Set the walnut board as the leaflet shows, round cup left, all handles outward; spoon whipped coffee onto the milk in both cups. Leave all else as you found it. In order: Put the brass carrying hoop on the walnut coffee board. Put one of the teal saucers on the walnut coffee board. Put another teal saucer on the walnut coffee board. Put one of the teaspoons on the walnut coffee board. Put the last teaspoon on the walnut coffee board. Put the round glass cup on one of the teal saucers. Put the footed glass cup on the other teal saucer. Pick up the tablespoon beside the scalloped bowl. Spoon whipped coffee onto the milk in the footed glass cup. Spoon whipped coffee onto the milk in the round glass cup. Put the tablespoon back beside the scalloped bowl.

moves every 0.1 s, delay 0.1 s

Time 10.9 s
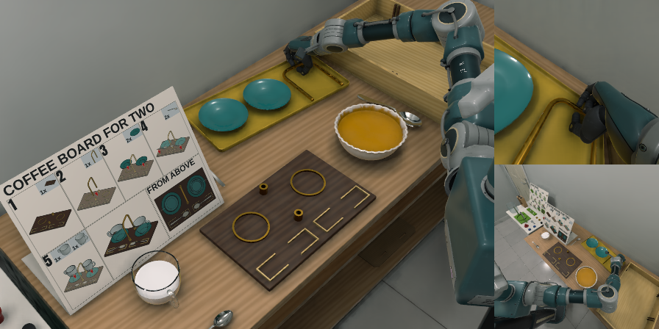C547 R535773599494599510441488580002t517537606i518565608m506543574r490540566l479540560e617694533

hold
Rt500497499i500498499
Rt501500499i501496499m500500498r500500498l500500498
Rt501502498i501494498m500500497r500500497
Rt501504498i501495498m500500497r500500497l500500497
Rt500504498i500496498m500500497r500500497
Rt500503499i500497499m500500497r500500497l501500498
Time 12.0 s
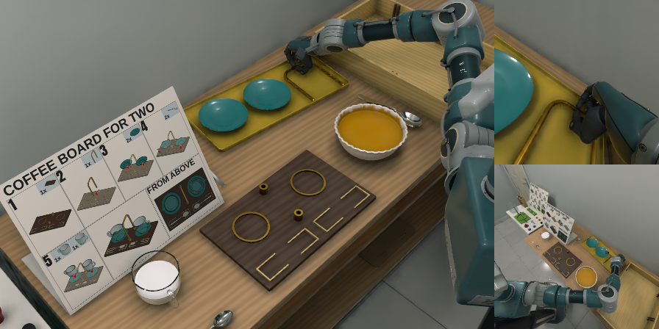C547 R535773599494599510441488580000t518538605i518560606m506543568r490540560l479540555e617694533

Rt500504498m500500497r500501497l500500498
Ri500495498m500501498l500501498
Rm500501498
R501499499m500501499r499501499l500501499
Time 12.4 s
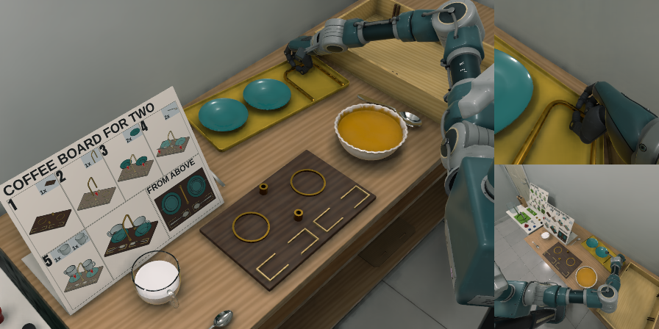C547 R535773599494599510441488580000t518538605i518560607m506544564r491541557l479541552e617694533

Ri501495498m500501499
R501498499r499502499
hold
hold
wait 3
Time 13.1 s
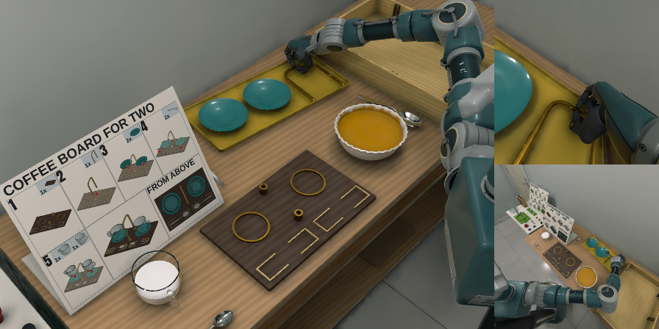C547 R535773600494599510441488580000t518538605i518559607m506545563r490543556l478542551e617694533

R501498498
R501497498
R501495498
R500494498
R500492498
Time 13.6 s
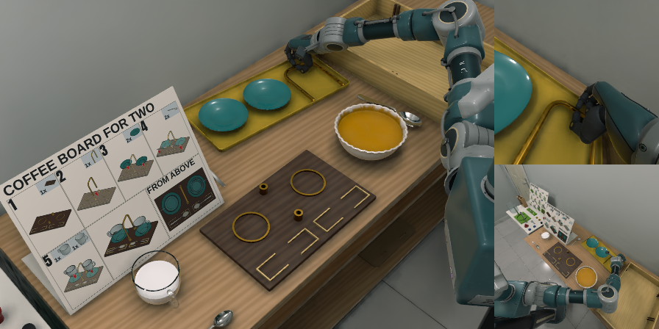C547 R535772600494599510441488580000t518538605i518559607m506545563r490543556l478542551e617693533

R501490498
R502484497t501506498e501491498
R503479495e502487497
R504476494e503485496
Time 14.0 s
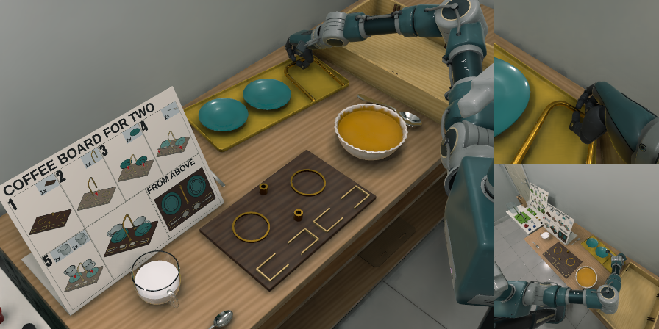C547 R535767599493599510441488580000t518538606i519559607m506545563r490543556l478542551e617691533

R505476493
R506474491t501507496i501495498
R507473489
R509472486
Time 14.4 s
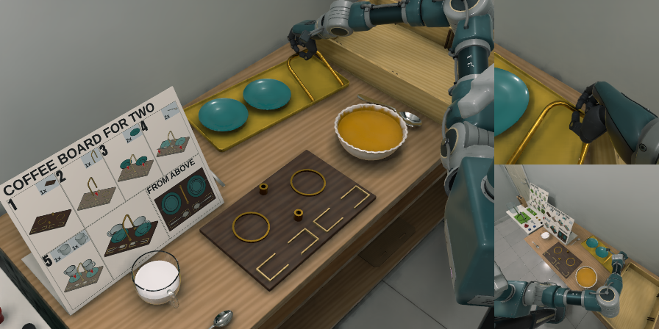C547 R537757597493599510442488580000t518538607i519558607m506545563r490543556l478542551e620683530

R511473483
R514473480
R516475478t499502499i500498500
R515480479t498498502i499501502m500498512r500497510l501497508
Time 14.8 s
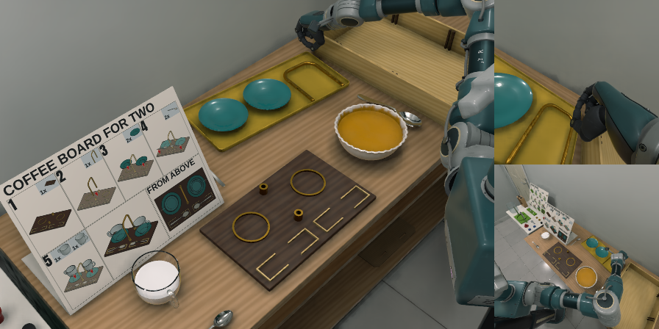C547 R541746590493599511442487580000t519543604i519555605m506545563r490543556l478542551e625673525

R511486483t499500502i500498502
R506493490i500497502
R502497496i500496501
Rt500501499i500499499m500501500
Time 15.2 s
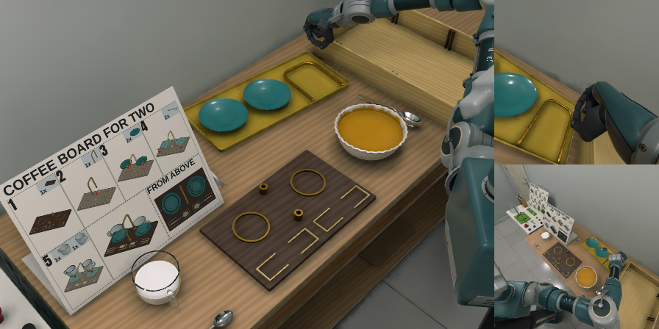C547 R545741585493599510442488580000t518542606i519554608m506543574r490540565l479539559e630666520

Rt500503498i500498498m500500498r500501498l500501498
Rm500500497r500500497
Rt500502500i500499501r500500498
Rt500495508i498508510m499499506l501500499
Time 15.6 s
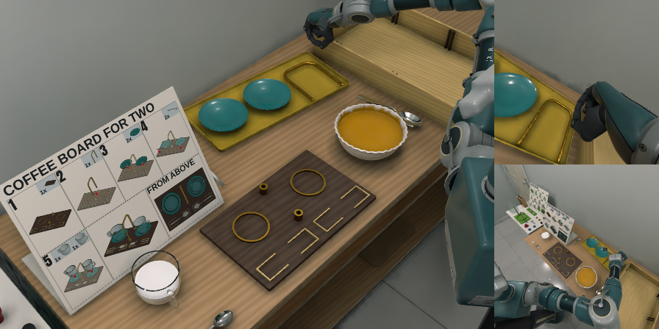C547 R545741585493599510442488580000t517542606i519554608m507543572r490540564l479539558e630666520

Rt498478517i499527518m498510533l501500500
Rt498457517i503543515m498535549r500500502l500500501
Rt498454509i504538506m498555543l500500502
Rt500466501i505523500m501549522r500500502
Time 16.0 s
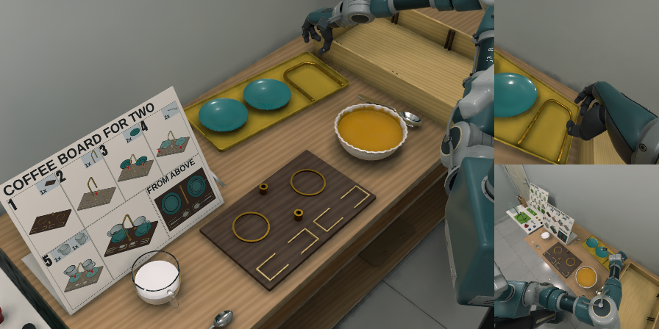C547 R545741585493599510442488580028t516522622i518580626m505551604r490540564l479539557e630666520

Rt500484498i504508499m502528505
Rt500494499i503504500m502515500r500500501l500500501
Ri501503499
Ri500503499
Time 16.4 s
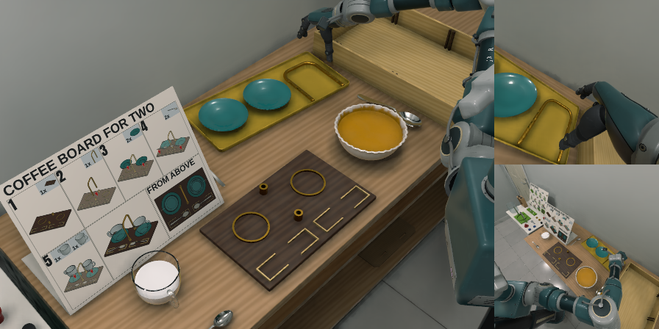C547 R545741585493599510442488580096t516488623i524604625m506603626r490540566l479539559e630666520

Rm500502500
R499503502t500504501i500496500m500495500
R494511509498500499500t500510501i500489501m500489500
R490520515497500498500t500512501i500488500m500488500
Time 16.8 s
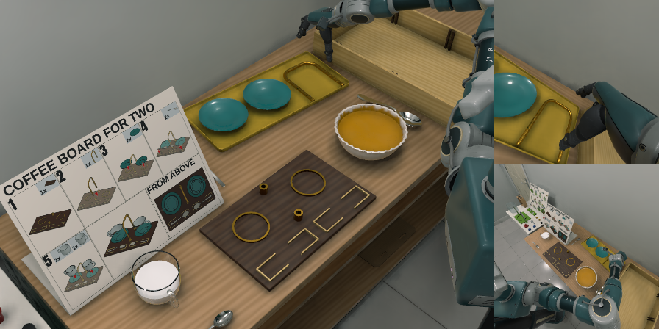C547 R545742586493599510442488580096t515490624i523601626m506603625r490540566l478539560e630667521

R488526518496501497500t500513500m500488500
R487526518497501498500t499512500i500493499m500488500
R486524519498500498500t499512500i500489500m500488500
R486523520499500499500t500514500i500487500m500488500
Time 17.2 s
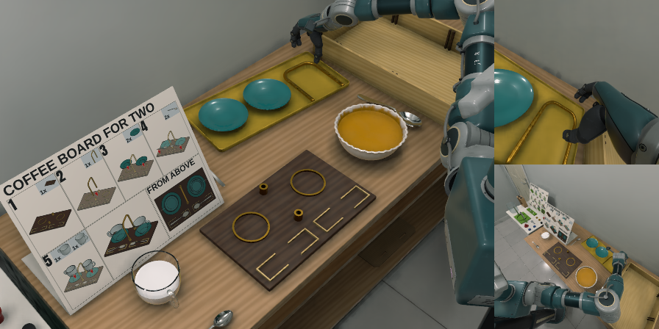C547 R540752593497600504442495581067t515506624i523589625m506587625r490540566l478539560e623677527

R487526520499501499500t500512500i500488500m500488500
R490527516t500510500i500488500m500488500
R495525509500500500500t500509500i500488500m500488500
R499517503500500500500t500509500i500488500m500488500
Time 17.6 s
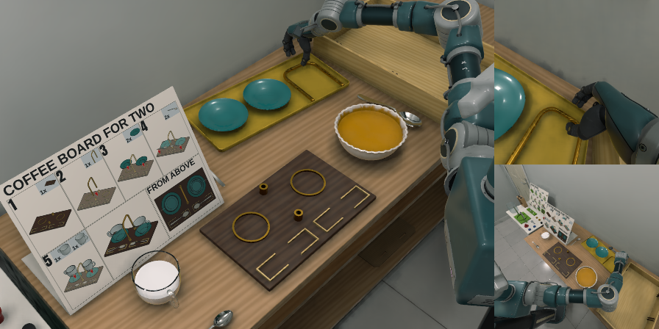C547 R534763601499600502442497581038t515520624i523573625m506572625r490540566l478539560e616692533

R501508499t500510500i500495500m500495500
Rt500503500i500495500m500496500
Rt500504500
Rt501504499i500497499m500496499
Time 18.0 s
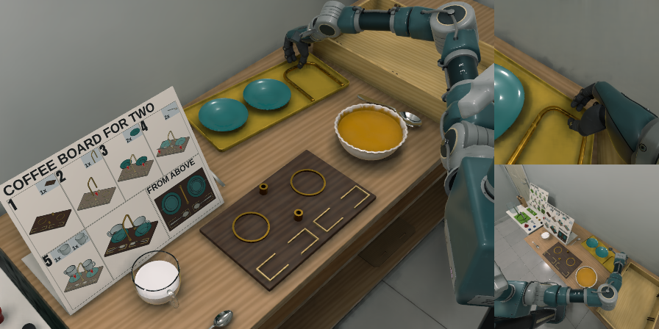C547 R534767601499600502442498581021t515529625i523564626m506564626r490540566l478539560e615696534

Rt500501500i500499500m500499500
Rt500504499i500498500m500498499
Rt501509497i500495499m500495498r500500497l501500498
Rt500501500i501500500m500501500r501500500l501500500
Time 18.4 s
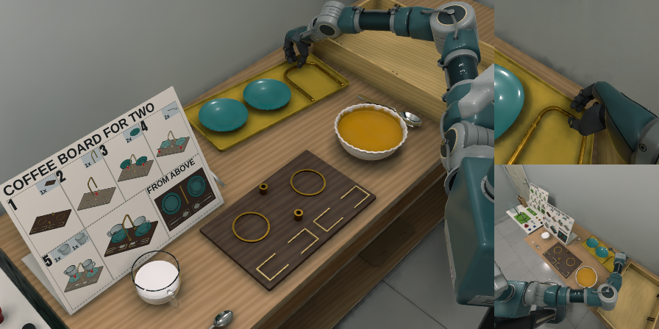C547 R534767601499600502442498581014t515532624i523561625m506561625r490540566l478539560e615696534

Rt500498501i500502500r500500501
Rt499495502l500500501
R500501498
R500504495
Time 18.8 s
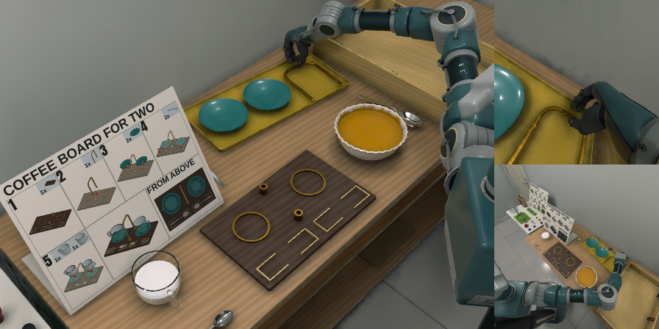C547 R534767601499600502442497581015t515532624i523562625m506562625r490540566l479539560e615696534

R500508494
R500508495
R501508497
R501511498
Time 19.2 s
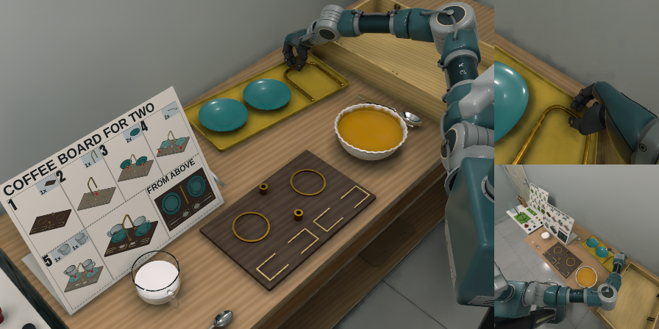C547 R534769600498600503442497581015t514532624i523562625m506563625r490540566l479539560e615696534

R501513499
Rt501498500
hold
Rt501497501
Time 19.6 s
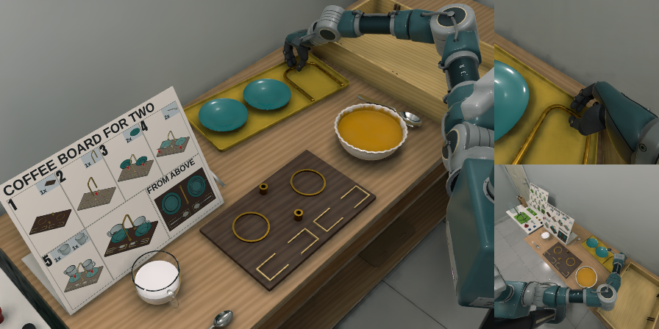C547 R534769600498600502442497581015t515533624i523562625m506563625r490540566l479539560e615697534

hold
R500509498
R500504498
R500500498t501497502
hold
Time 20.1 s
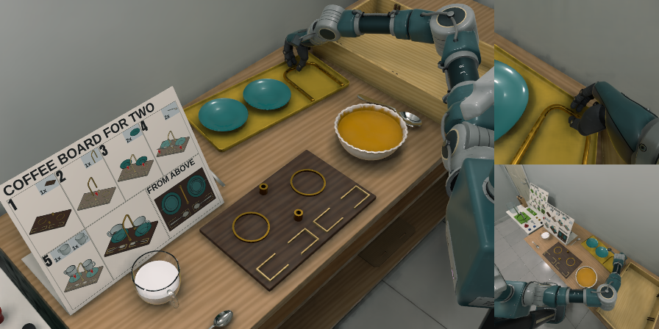C547 R534769600498600502442498581015t515532624i523562625m506563625r490540566l479539560e615697534

Rt501497501
hold
hold
R501500498t500505500i500496500m500495500
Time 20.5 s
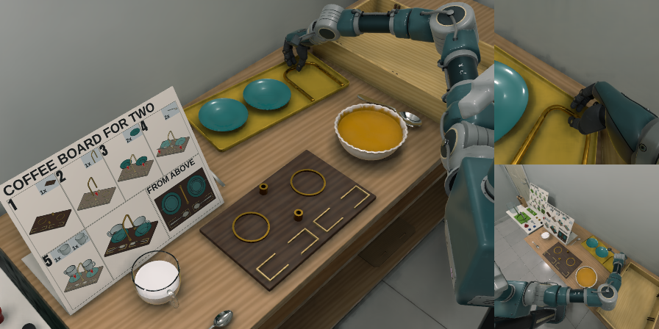C547 R534769600499600502442497581016t515532625i523562625m506563625r490540566l479539560e615696534

hold
Rt500506500i500496500
Rt500507499i500496500m500495500
Rt500507499i500496500m500495500
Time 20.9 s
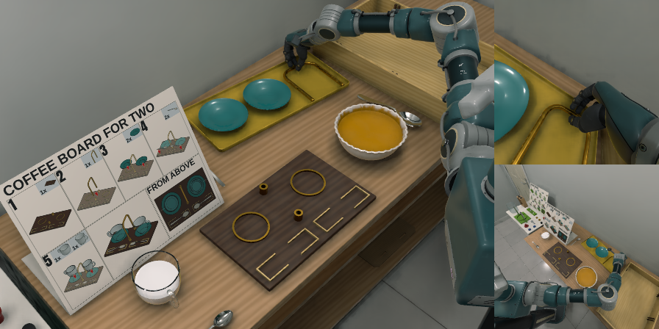C547 R534769600499600502442498581008t515535625i523559625m506558625r490540566l479539560e615696534

Rt500501499i500495500m501500500
Rt500505499i500499500m500499499r500500499
Rt501510497i499498499m500496498r500500498l500500498
Rr500500497
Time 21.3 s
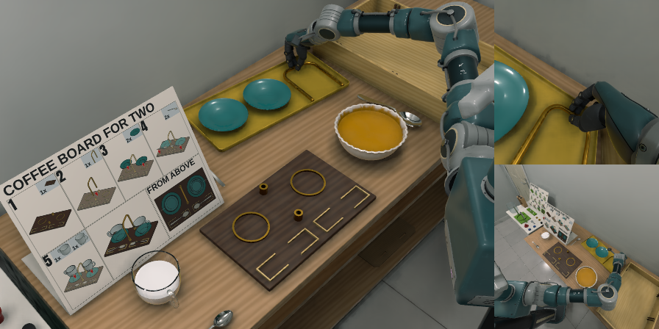C547 R534769600499600502442497581005t515536625i524556626m506557625r490540566l479539560e615696534

Ri499497499r500500497l500500497
Rr500500497
Rr500501498l500501498
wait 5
R501497498502500501500
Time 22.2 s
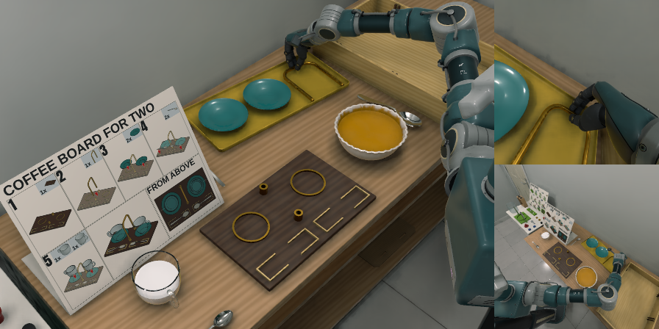C547 R534769600499600502442497581004t515537625i523556626m507556625r490541562l478540556e615696534

R501493498504500503500
R501490497506500505500
R502488496507500505500i500498499m499497499r500501499l501500499
R503486494508500506500t500504499i500498499
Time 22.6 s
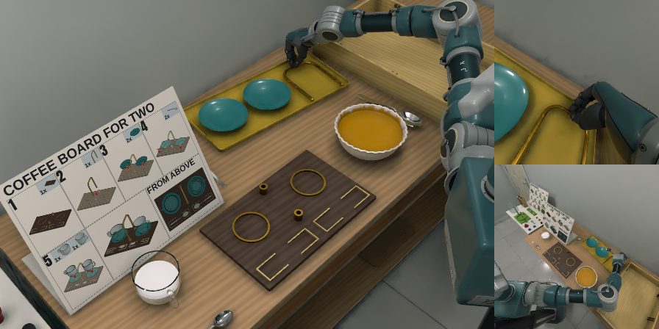C547 R534767600495600507442491581000t516544623i523554625m506554624r490541562l478540556e616692533

R504484493510500507500t500505498i500497499m500497499r500501498l500500498
R505483492511500509500t501507498r500501498
R506483491512500509500t501508497i499496498m500497498r500501498l500500498
R507483491512500509500t501508497m500496498r500501498l500501498
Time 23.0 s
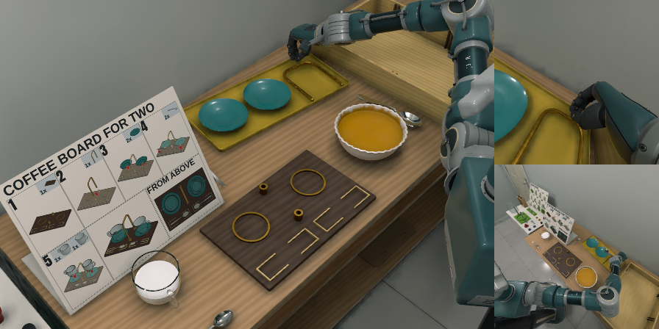C547 R535760599486597521444474579000t515545623i523554625m506553624r490542560l478540554e621684531

R507483491513500509500t501509496i499495498m499495498r500500498
R508483490513500510500t501506498i499496499m500497499r500501498l500501498
R508484489513500510500t500499500i500499500m500500501r500501498
R509485488513500509500r499500500l501500500
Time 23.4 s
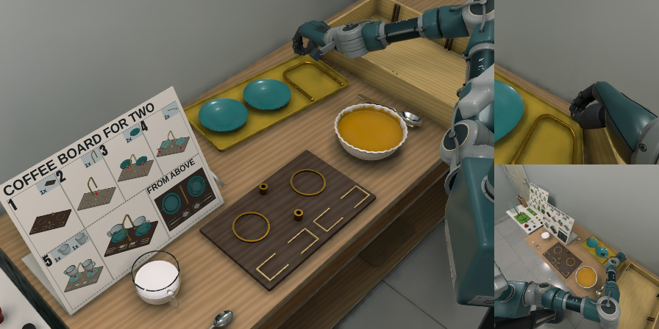C547 R537753596473588538449453572000t516546623i523554625m506552624r490543557l478541552e632687529

R509485488513500509500r500499502l501499502
R508486488512500509500t500501500m500500499l501499503
R508487488512500509500r500499502e512505496
R510487486511500508500r500499502
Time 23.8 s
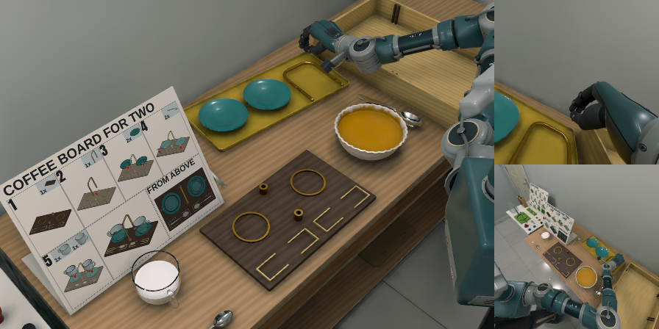C547 R540747592462576553456435562000t516543623i523554625m506553625r490542558l479541553e640690526

R512486483510500507500l500500501
R513485481509500506500
R514487480508500505500
R513489481507500505500
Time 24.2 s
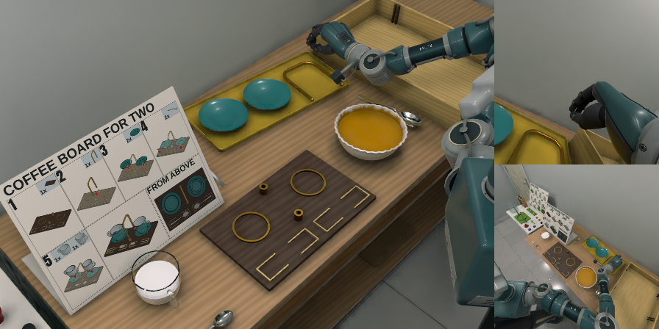C547 R543741587456564563463423552000t516544623i523554625m506553624r490541560l479540554e646690524

R512492483507500505500
R509494486505500504500
R507496490504500503500
R503498494
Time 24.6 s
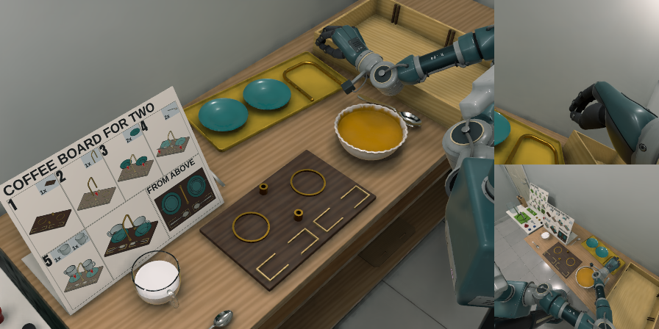C547 R549736579451553569469415544000t516544623i523554625m506553624r490541560l478540555e651690521

hold
hold
R500499499
Ri500500501
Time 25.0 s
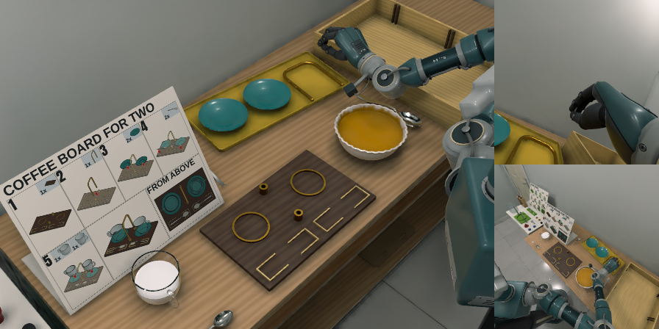C547 R549736578450551570471414542000t516544623i523554625m506553624r490541560l478540555e651690521

Rt499495501i500507502m500497497
Rt499478504i500523504m499489485r500500501
Rt499466504i498535503m499487468r500500502l500500502
Rt500456500i492542497m501493458r500500503
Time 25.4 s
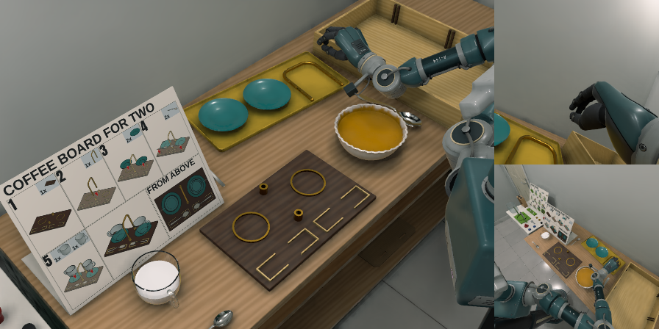C547 R550736578450551570470414542003t515538625i524562627m505549620r490541561l478540555e651690520

Rt501468497i492528495m501501466r500501503l500500503
Rt500476495i494516495r500500502
Rt500488497r500500502
Rl500500501
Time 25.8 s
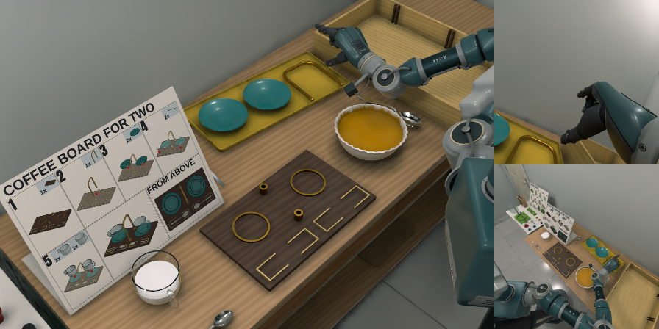C547 R550736578450551570470414542062t515495625i516600626m506543575r490542564l478540558e651690520

Rr500499501l500499501
Rr500499501
R499500500t500502501i499499500l501499501
R497504503498500498500t500508501i499493500
R494509508495500496500t500511501i500490500
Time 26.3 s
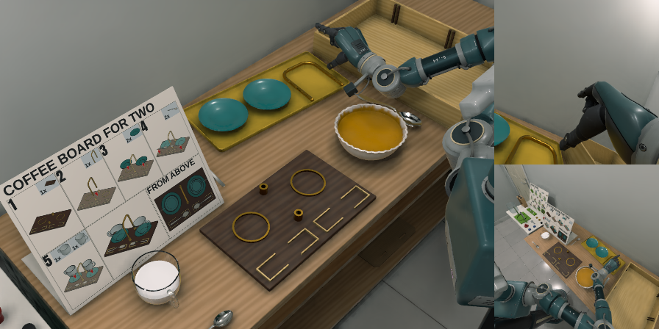C547 R549736578450551570470414542067t515489623i515599626m506543574r490540566l478539559e651690520

R491514512493500495500t500513501
R490518515492500494500i500492491
R489520516491500493500t500505499i500489484
R489520516491500493500t500501497i501489483
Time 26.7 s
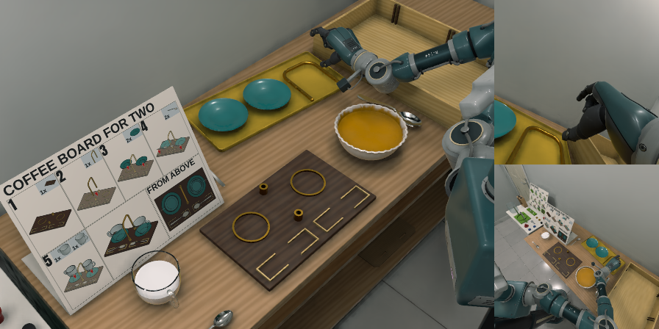C547 R546743584455562564464422551046t515503626i515585622m506543574r490540566l479539559e648691523

R489519515491500494500t500505493i501491489
R490517515491500494500t501510486i502490496
R490515514491500493500t501511484i502489500
R491513513491500493500t501510487i501490500
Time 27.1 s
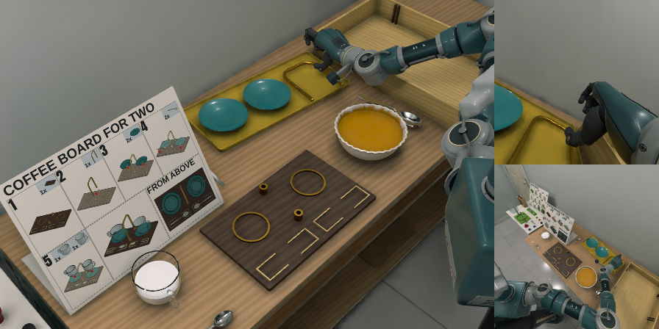C547 R542752590461574555457433560031t516512616i517572607m506543574r490540566l479539559e641692526

R491510512491500493500t500510494i500495500
R492508511491500493500t501510498i500497500
R492506510491500494500t501511500i500499500
R492505509491500494500t500500499i501496498m500500499
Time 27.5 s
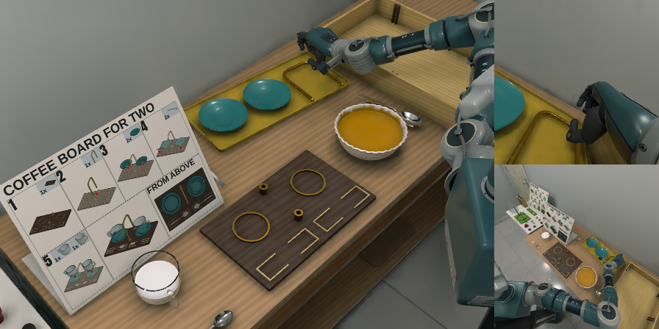C547 R539757595469584544451446569015t517524607i517565608m506543574r490540566l479539559e635691529

R493505509491500494500t500498500i500499500m500501500
R493506509492500493500t500501500
R493509508492500494500t501503500m500500501
R494513507492500495500t501504500i500501500
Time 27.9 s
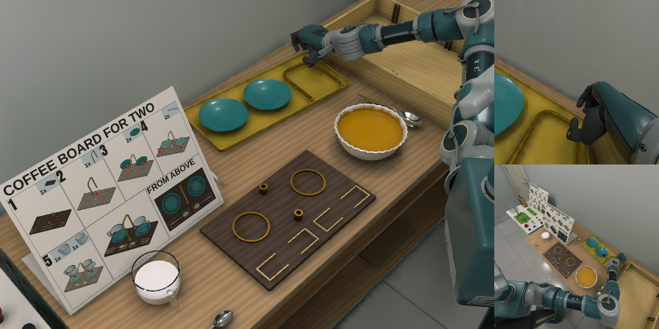C547 R536760599477592533447460575013t517526607i518564608m506544574r490540566l479539559e628689530

R496515505494500496500t501504498i501496498m500500499
R498516502497500497500t501509497i502491496m500500497r500500497l500500498
R500510500499500499500t500501500i500499500m500501500r499500500l500499500
R501504499i499504502m500500501r500500501l500500501
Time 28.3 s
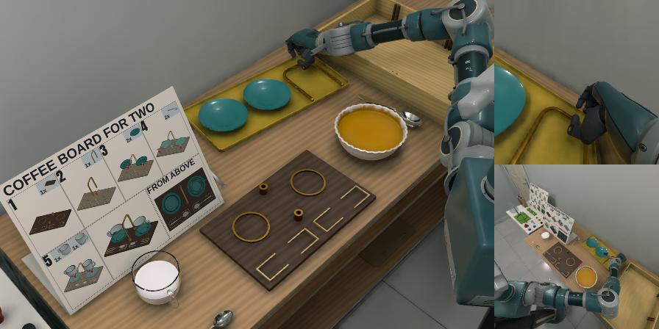C547 R534767601482595525445469577003t518533604i519558605m506544572r490540565l479539558e622690532

Rm500500502
hold
hold
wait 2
R500501499497500498500
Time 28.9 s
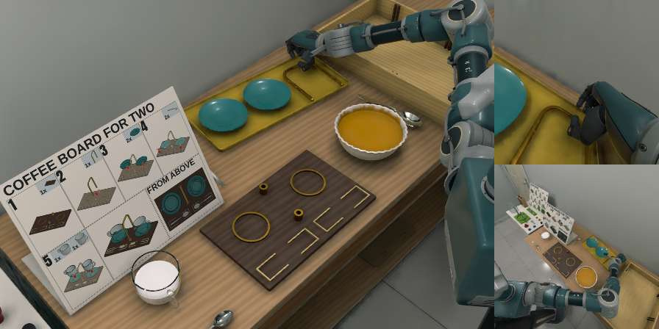C547 R534767601482595525445469577009t518530606i518564608m506544574r490540566l479539560e621691532

R499504500495500496500
R499506501494501495500
R499507500493501495500
R499507499495500496500
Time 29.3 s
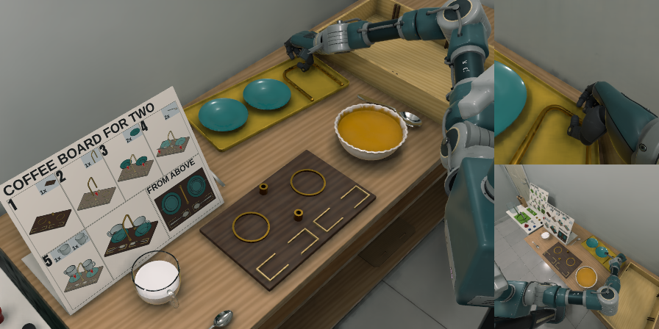C547 R534769602487597520444476579009t518530606i518564608m506544574r490540566l479539560e618691533

R500507498497500498500
R501507498
R501506498
R501504498
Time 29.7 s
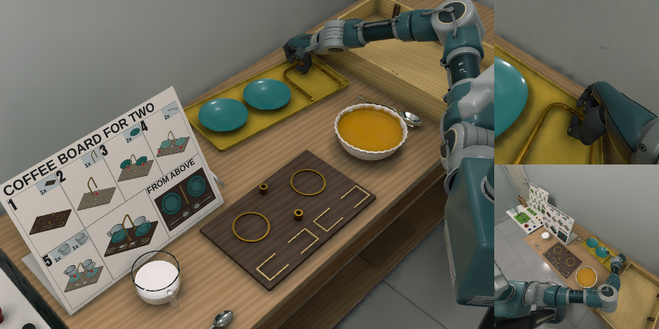C547 R534772601490599514443483581009t518530606i518564608m506544574r490540566l479539560e616693533

hold
hold
Rt500500501
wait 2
Rt500504501i501495500
hold
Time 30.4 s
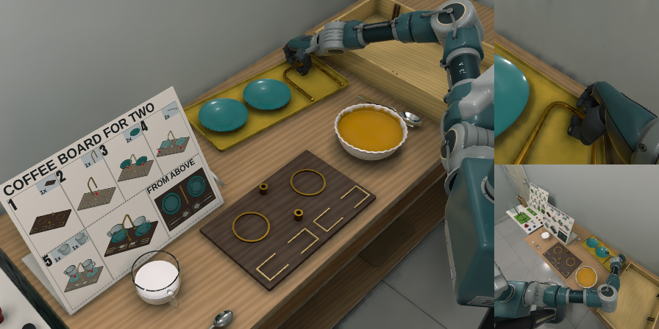C547 R534773601490599514443483581009t518530606i518564608m506544574r490540566l479539560e616694533

R501502499t500504500i501495500
Ri500495500
Rt500502500i500495500
Rt500502500i500495500
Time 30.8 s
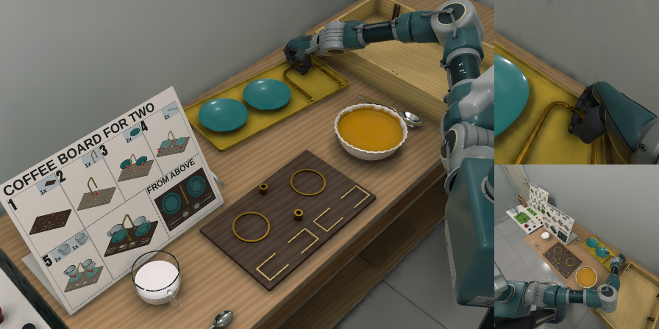C547 R534773601490599514443483581002t518534606i519558608m506544574r490540566l479539560e616694533

Rt500498500i500499499
Rt500500499i500498498m500500499r500500499l500500499
Rt500503498i501496497m500500497r500500497l500500497
Rt501505498i501494497l501500497
Rm500500497r500500497
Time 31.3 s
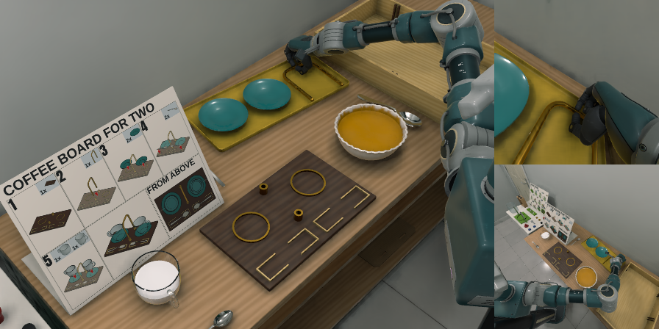C547 R534773601490599514443483581000t518535605i519555607m506544572r490540564l478539558e616694534

Rt501505498m500500497r500500497l501501497
Ri501494497m500500497
Rm500500497r500500497
Rm500500497r500500497l500500498
hold
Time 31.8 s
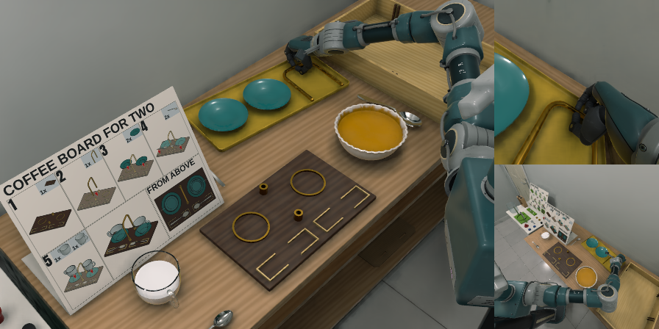C547 R534773601490598514443483581000t518535605i519555608m507544568r490540560l479540555e616694534

Rm500500497r500501497l500500498
hold
hold
Rm500501498r499501499l500501499
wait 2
R500496499r500501499l500501499
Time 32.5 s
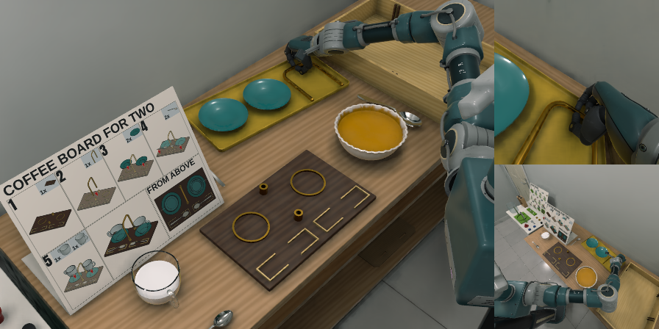C547 R534773601490598514443483581000t518535605i519555608m507545563r490542557l478541552e616694534

R500492498
R501488498
R501486497
R501484497
